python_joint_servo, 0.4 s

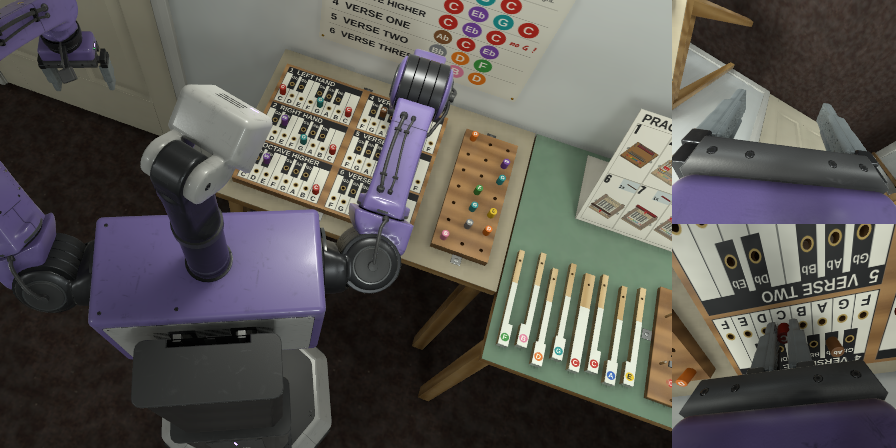R joints 123 19 -11 84 11 -44 14, 524 -427 41, 0 0 -100, 41 91 0, 15. L joints 151 25 16 97 -12 -74 40, 520 271 254, 0 0 -100, 0 100 0, 94. Torso joints 736. Base. Camera -269 -92 1290, 40 -11 -91, -8 -99 8
right.servo_j([2.152, 0.327, -0.200, 1.466, 0.185, -0.760, 0.246])
right.gripper.move(0.015)
left.servo_j([2.640, 0.429, 0.280, 1.689, -0.211, -1.296, 0.703])
left.gripper.move(0.094)
torso.move(0.736)
base.move(0.000, 0.000, 0.000)

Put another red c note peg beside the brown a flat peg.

right.gripper.move(0.029)
left.servo_j([2.641, 0.429, 0.279, 1.690, -0.211, -1.296, 0.703])
